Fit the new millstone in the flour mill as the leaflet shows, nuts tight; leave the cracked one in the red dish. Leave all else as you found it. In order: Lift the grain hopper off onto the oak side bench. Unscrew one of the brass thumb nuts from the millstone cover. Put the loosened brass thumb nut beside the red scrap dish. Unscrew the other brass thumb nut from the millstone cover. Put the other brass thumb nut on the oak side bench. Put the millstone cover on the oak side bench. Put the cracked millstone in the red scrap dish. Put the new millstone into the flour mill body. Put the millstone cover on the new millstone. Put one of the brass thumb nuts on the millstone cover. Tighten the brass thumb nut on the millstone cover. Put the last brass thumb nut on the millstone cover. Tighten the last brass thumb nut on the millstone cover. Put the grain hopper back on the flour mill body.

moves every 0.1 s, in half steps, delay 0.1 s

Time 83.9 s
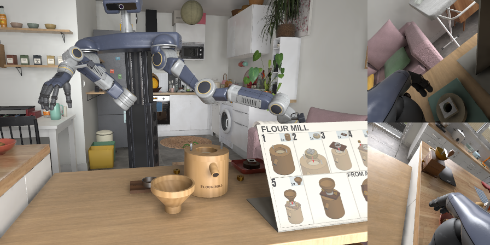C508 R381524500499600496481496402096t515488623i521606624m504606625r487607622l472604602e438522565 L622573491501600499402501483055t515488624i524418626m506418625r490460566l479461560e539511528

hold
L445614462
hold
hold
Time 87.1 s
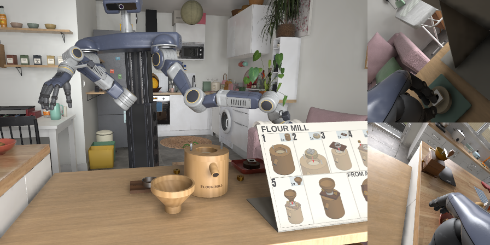C508 R381523500499600496481496402096t515488623i521606624m504606625r487607622l472604602e438522565 L610569486499600501400499500002t515460624i524446626m507440625r490460566l479461559e524523525

Lm500505500
Lm500505500
R508502503500500500500 L489550487t500507500i500493499m500497500
L497552488507502511500t500515500i500485500m500487500
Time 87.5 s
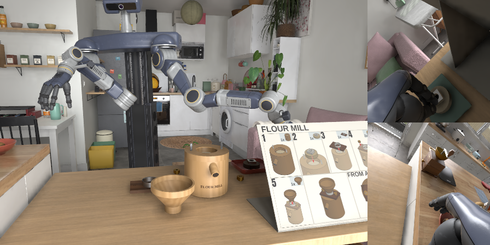C508 R381524500499600496481496402096t515488623i521606624m504606625r487607622l472604602e438522565 L609569486499600501400499500000t515458625i524448626m507446626r490460566l479461559e524523525

L509552489507498513500t500522500i500481500m500479500
R504504498 L517554488507494513500t500525500i500474500m500476500
L518562486509494515500
L506572482510498517500
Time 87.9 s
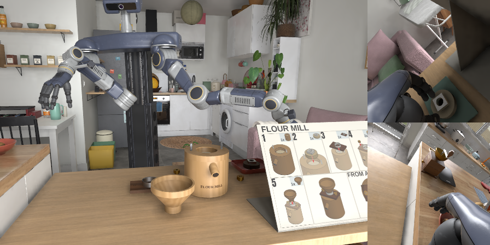C508 R381523500499600495481495402096t515488623i521606624m504606625r487607622l472604602e438522565 L616568487499600500400500493045t515483625i524423626m507422626r490460566l479461559e532517525

L492578477510502517500
L477586474
hold
hold
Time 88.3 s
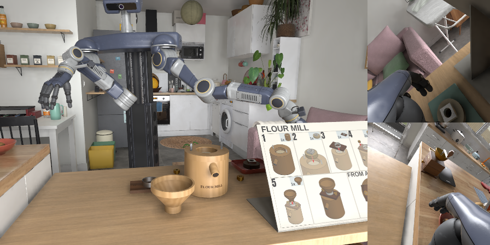C508 R381523500499600495481495402096t515488623i521606624m504606625r487607622l472604602e438522565 L621566489501600500401501488057t515489625i524417625m507417625r490460566l479461559e535513526

hold
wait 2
L467588471
hold
hold
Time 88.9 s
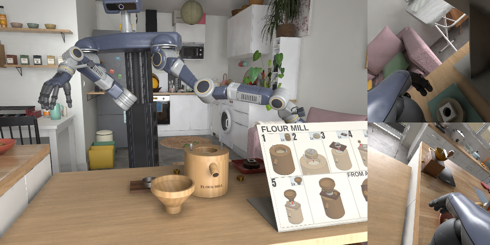C508 R381523500499600495481495402096t515488623i521606624m504606625r487607622l472604602e438522565 L620566488501600500401501488057t515489625i524417625m507417625r490460566l479461559e535513526

hold
R506506499 L469590471
R506518499e481502450 L469600473e443556484
R506534501e481520450 L469616473e441574482
R506544501e481530450 L467630471e440586482
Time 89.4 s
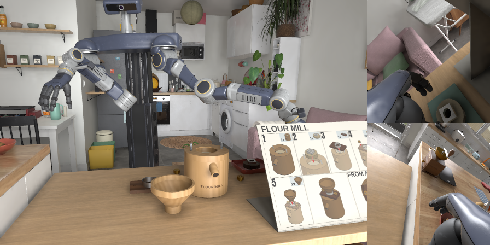C508 R381527500499600495481495402096t515488623i521606624m504606625r487607622l472604602e438526565 L621569489501600500401501488057t515489625i524417625m507417625r490460566l479461559e535516526

R506544499e483530448 L467628471e441588482
R504534498e483520448 L467616471510510519500e439580484
R504518500e481504450 L467598471e441562484
Le443546484
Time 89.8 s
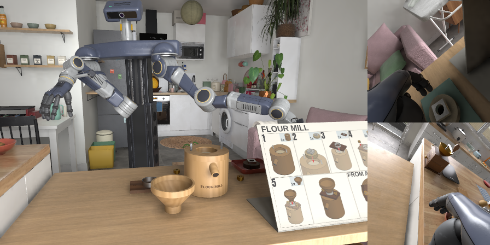C508 R381533500499600495481495402096t515488623i521606624m504606625r487607622l472604602e438532564 L620576488500600500401500489057t515489625i524417625m507417625r490460566l479461559e535523526

L472578475510508517500
hold
L472582475
L470586475
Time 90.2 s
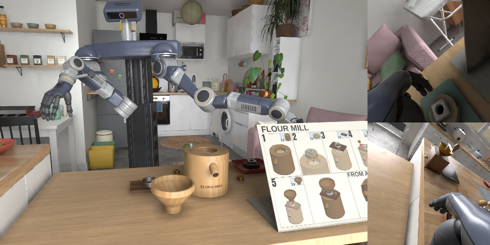C508 R381533500499600495481495402096t515488623i521606624m504606625r487607622l472604602e438532565 L620576488500600500401500488057t515489625i524417625m507417625r490460566l479461559e535523526

R506504499 L468606475512508519500
L464630474512508521500
L462638474
L456640474512512521500
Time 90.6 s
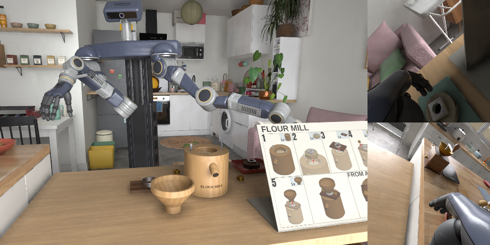C508 R381533500499600495481495402096t515488623i521606624m504606625r487607622l472604602e438532565 L621582489501600500401501487057t515489625i524417625m507417625r490460566l479461559e537522527

L453632471512512523500
L453622471
L455612469
hold
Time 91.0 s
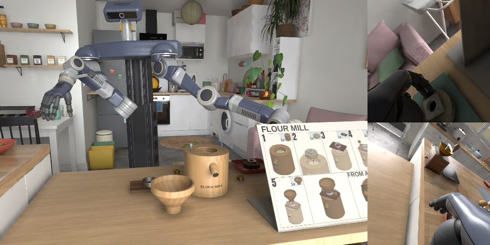C508 R381533500499600495481495402096t515488623i521606624m504606625r487607622l472604602e438532565 L621586489501600499401501487057t515489625i524417625m506417625r490460566l479461559e538522528

hold
L457604470t500496500i500503500m500503500
L457600470t500494500i500505500m500505500
Li500505500
Lt500496500i500505500m500505500
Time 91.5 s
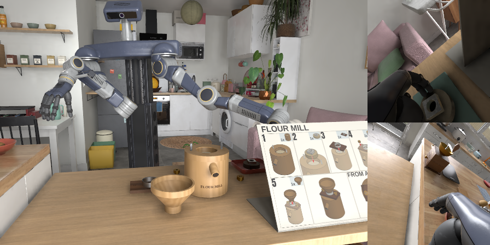C508 R381533500499600495481495402096t515488623i521606624m504606625r487607622l472604602e438532565 L621586489501600499401501487049t515485625i524420625m506421625r490460566l479461559e538522528

Lt500496500i500505500m500505500
Lt500496500i500505500m500505500
Lt500496500i500505500m500505500
Lt500495500i500505500m500505500
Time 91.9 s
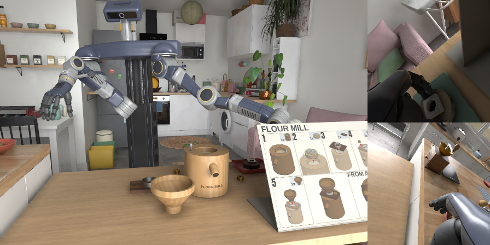C508 R381533500499600495481495402096t515488623i521606624m504606625r487607622l472604602e438532565 L621586489500600499401500487038t515480625i524427625m506427625r490460566l479461559e538522528

Lt500495500i500505500m500505500
Lt500495500i500506500m500500501
L455602469t500494498i499503499m500503499
Lt501481495i498509498m500509497r500500497l500500498
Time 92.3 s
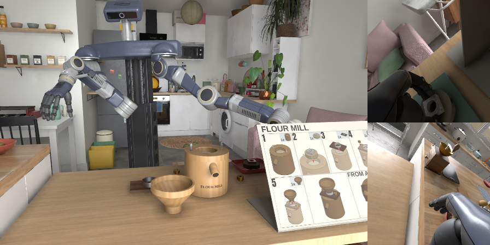C508 R381533500499600495481495402096t515488623i521606624m504606625r487607622l472604602e438532565 L621586489501600499401500487032t515477625i524430626m506429626r490460566l479461559e538522528

Lt503469489i498516495m499515494
Lt504466487i498518494m499517493r500500497l501500497
Lt504466487i498519494m499518493r500500497
L457600472r500500497l501499498
Lr500500497l500500498
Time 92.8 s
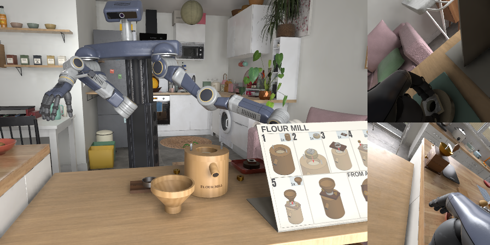C508 R381533500499600495481495402096t515488623i521606624m504606625r487607622l472604602e438532565 L621586489500600499401500487029t515475624i524431625m506431625r490460562l479461556e538522528

Lr500500497l500500498
hold
R506494501e483480452 L457592470r500499497l500499498e438540480
R506478501e483464452 L455576469e438524480
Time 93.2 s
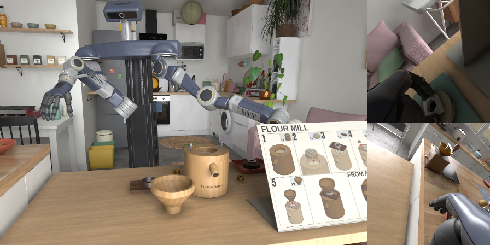C508 R381533500499600495481495402096t515488623i521606624m504606625r487607622l472604602e438531564 L620586489500600499401500487029t515475624i524431625m506431625r491460559l479460554e538522528

R504464498e481450450 L457558470e438512480
R504454500e481442446 L457548470r499499499l500499499e436510480
R506454501e481442446 L453550469512512523500e434510479
R506458499e481444448 L453556467e436508480
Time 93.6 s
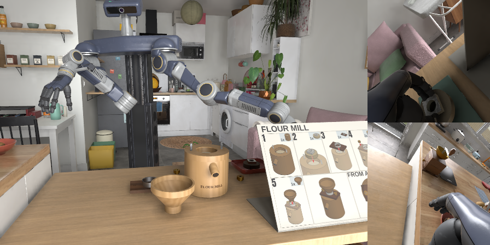C508 R381523500499600495481495402096t515488623i521606624m504606625r487607622l472604602e438522564 L620577489500600499401500487029t515475624i524431625m506431625r490458557l478459552e537513528

R504464498e481446452 L453562469514512523500r500499499l500499499e440506482
R504474498e480454460 L453574469e443504482
L453592467
hold
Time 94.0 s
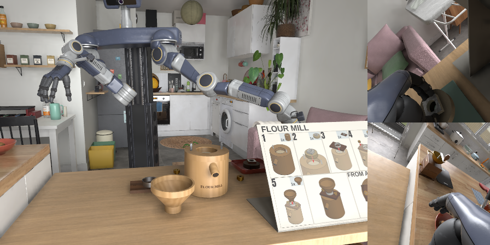C508 R381516500499600495481495402096t515488623i521606624m504606625r487607622l472604602e438515565 L620568489501600500401501488029t515475624i524431625m506431625r490458556l478458551e539504528

hold
R506502499
hold
L445608466
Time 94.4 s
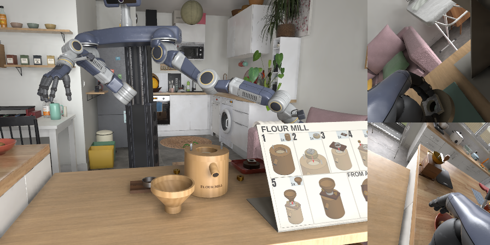C508 R381516500499600495481495402096t515488623i521606624m504606625r487607622l472604602e438515565 L621569489501600500401501487029t515475624i524431625m506431625r490458556l478458551e539504528

L437592466514514525500
L431568465512518521500
L421536466509524515500
L413510467507530511500
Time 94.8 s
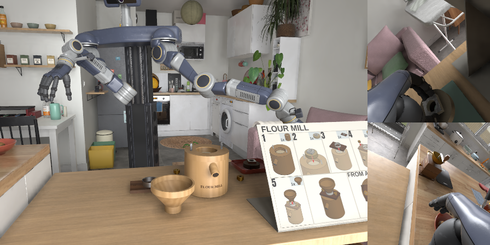C508 R381516500499600495481495402096t515488623i521606624m504606625r487607622l472604602e438515565 L616566488500600500400500492029t515475624i524431625m506431625r490458556l478458551e528513525

L416490472505534509500
L424476474504536504500
L432470479502536502500
L437464484500536502500
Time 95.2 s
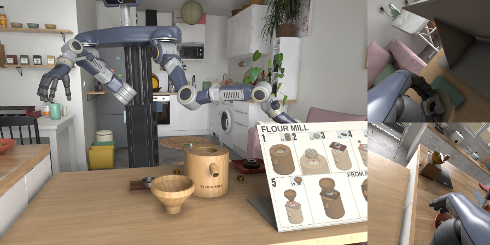C508 R381516500499600495481495402096t515488623i521606624m504606625r487607622l472604602e438515565 L598558483500600501401499516029t515475624i524431625m506431625r490458556l478458551e512524526

L439462486498536502500
L441464484500536502500
L443466486500536502500
L443470488500536502500
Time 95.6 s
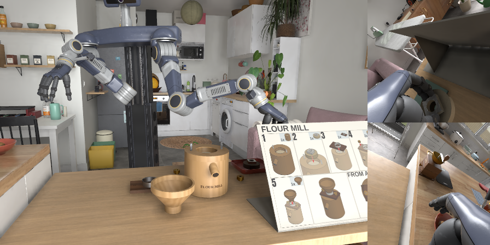C508 R381516500499600495481495402096t515488623i521606624m504606625r487607622l472604602e438515565 L583550481499600501409499542029t515475624i524431625m506431625r490458556l478458551e505529529

L443474488500536500500
L441476486500536502500
L439480488500536502500
L439482486500536502500
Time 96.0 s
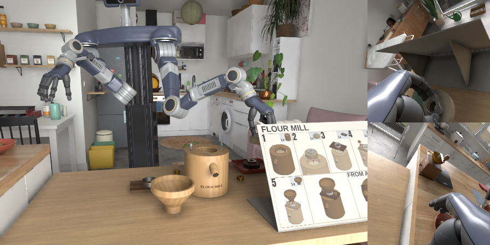C508 R381516500499600495481495402096t515488623i521606624m504606625r487607622l472604602e438515565 L568544479499600501424499565029t515475624i524431625m506431625r490458556l478458551e500532533

L437484486500534502500
L435486485500534502500
L431488485500536502500
L427490485502536502500
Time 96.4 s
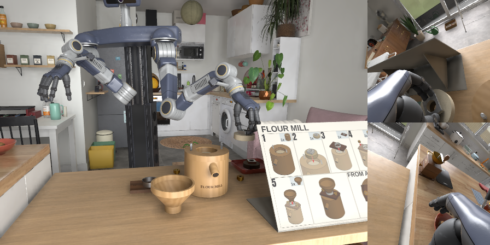C508 R381516500499600495481495402096t515488623i521606624m504606625r487607622l472604602e438515565 L553541476499600500444499583029t515475624i524431625m506431625r490458556l478458551e496535536

L421490482502536502500
L417492482500536500500
L415498481500532500500
L421506484502526502500
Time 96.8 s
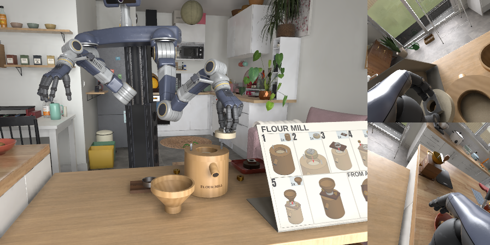C508 R381516500499600495481495402096t515488623i521606624m504606625r487607622l472604602e438515565 L534539473500600501468499595029t515475624i524431625m506431625r490458556l478458551e492537540

L445520488500520502500
L473534493500512502500
L490538495
L500536496
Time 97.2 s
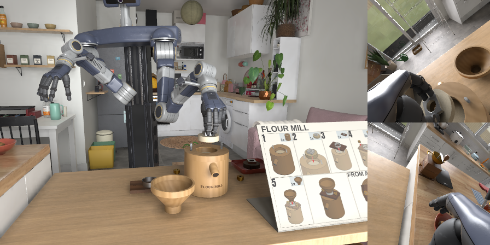C508 R381516500499600495481495402096t515488623i521606624m504606625r487607622l472604602e438515565 L523543471499600501480499598029t515475624i524431625m506431625r490458556l478458551e490539545

L504522498
hold
hold
L504504498
L506508501502502500500
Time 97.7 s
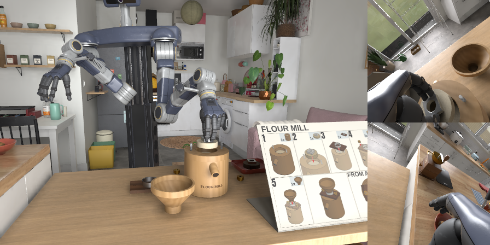C508 R381516500499600495481495402096t515488623i521606624m504606625r487607622l472604602e438515565 L522547471498600501480499598029t515475624i524431625m506431625r490458556l478458551e489540547

L506512503
L506512503
L504512502
L504512502500502500500
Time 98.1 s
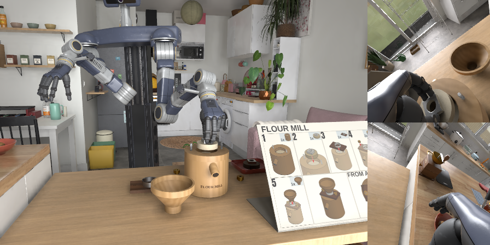C508 R381516500499600495481495402096t515488623i521606624m504606625r487607622l472604602e438515565 L522549472498600501481499598029t515475624i524431625m506431625r490458556l478458551e489540548

L504512502
L504514502
L504514502
L504514500
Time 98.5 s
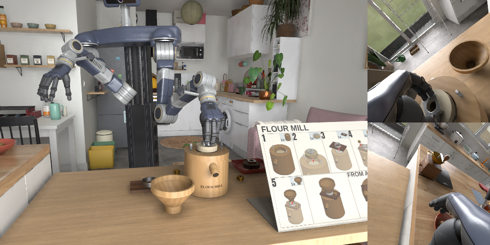C508 R381516500499600495481495402096t515488623i521606624m504606625r487607622l472604602e438515565 L522551473498600501482499598029t515475624i524431625m506431625r490458556l478458551e489541550

L504514498
L506516501
L508518501
L508520501
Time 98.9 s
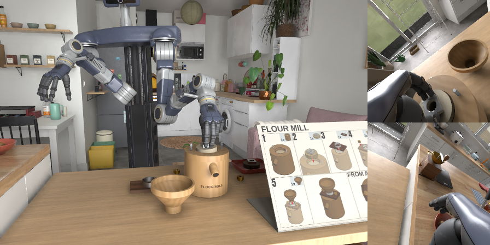C508 R381516500499600495481495402096t515488623i521606624m504606625r487607622l472604602e438515565 L522553473498600501482499598029t516475624i524431625m506431625r490458556l478458551e488541552

L506514499
L504512498
hold
hold
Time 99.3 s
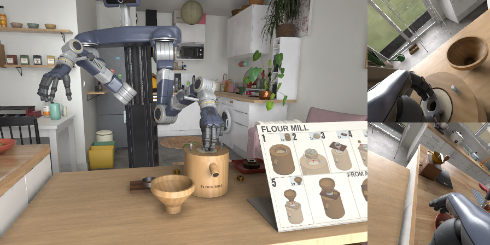C508 R381516500499600495481495402096t515488623i521606624m504606625r487607622l472604602e438515565 L522556473498600501482499598029t516475624i524431625m506431625r490458556l478458551e488541553

hold
L504506498t501482495i499509498m500509497
Lt500499500i500500501m500501500
Lt500501500i500498500m500499500
Lt500502500i500497500m500497500
Lt500503500i500497500m500496500
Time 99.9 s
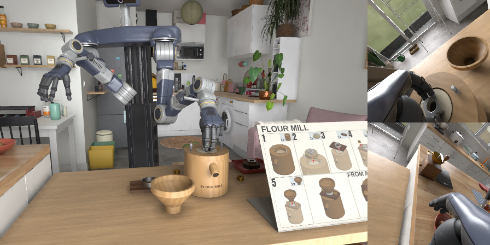C508 R381516500499600495481495402096t515488623i521606624m504606625r487607622l472604602e438515565 L522556473498600501482499598034t515478624i524428626m506429625r490458556l478458551e488541553

Lt500508500i500492500m500492500r500501502l500501501
Lt500515499i500482499m500484500r500503503l501502504
L506506499t500521500i499471498m500476500r500502506l500501503
Lt500516500i500479499m500476499r500501504l501502505
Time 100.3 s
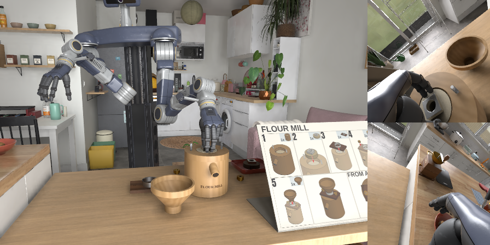C508 R381516500499600495481495402096t515488623i521606624m504606625r487607622l472604602e438515565 L522556473498600500482499598065t515492624i524410625m506414625r490460559l478459554e488541553

Lt500508500i500494500m499480498r500500503l500500503
Li500504501m499481499r500500502l500500503
Li500505501m500495500r500500502l500500502
L504494498i500503500m500501500r500500502
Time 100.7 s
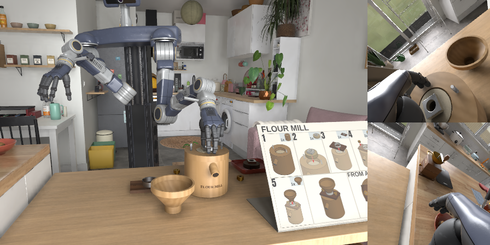C508 R381516500499600495481495402096t515488623i521606624m504606625r487607622l472604602e438515565 L522556473498600500482499598085t515500624i523404625m506395624r490460563l478460558e488541553

L504478498m500504501r500500502
L502466498m500509501r500500502l501500501
L494462497m500509501
L474472497l500501501
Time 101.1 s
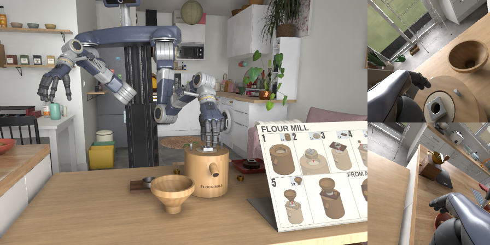C508 R381516500499600495481495402096t515488623i521606624m504606625r487607622l472604602e438515565 L521549473498600500482499598080t515500624i524406625m506403625r490460566l479460559e489540549

L448490497502502498500
L428508499
L416520498
L410526499
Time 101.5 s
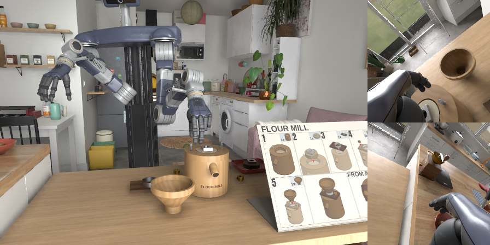C508 R381516500499600495481495402096t515488623i521606624m504606625r487607622l472604602e438515565 L506549472499600501482499598079t515500624i524406625m506406625r490460566l478461560e486542556

L407530501
L411538501500500500500
L419546504
L427556509
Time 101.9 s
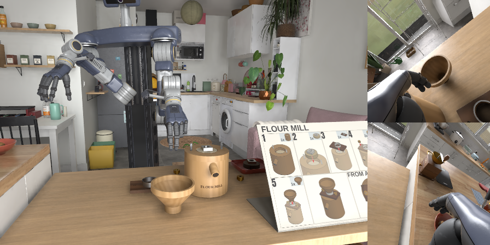C508 R381516500499600495481495402096t515488623i521606624m504606625r487607622l472604602e438515565 L486556473500600501482499598079t515500624i524406625m506406625r490460566l478461560e486543566

L437568512
L446576513
L455578510500502498500
L467570505
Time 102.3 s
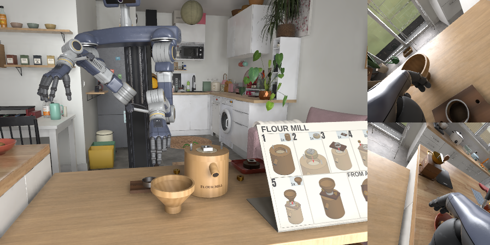C508 R381516500499600495481495402096t515488623i521606624m504606625r487607622l472604602e438515565 L473571476500600500482500598079t515500624i524406625m506406625r490460566l478461560e488543575

L484554502
L496536502
L504518500
hold
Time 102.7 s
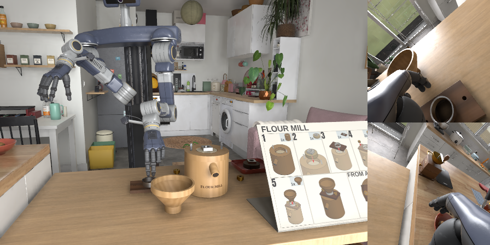C508 R381516500499600495481495402096t515488623i521606624m504606625r487607622l472604602e438515565 L470578476501600500482500598079t515500624i524406625m506406625r490460566l478461560e489543577

L504504498
hold
L502514498t500495500i500506500m500505500
L502532500502500502500
L502544502t500495500i500506500m500505500
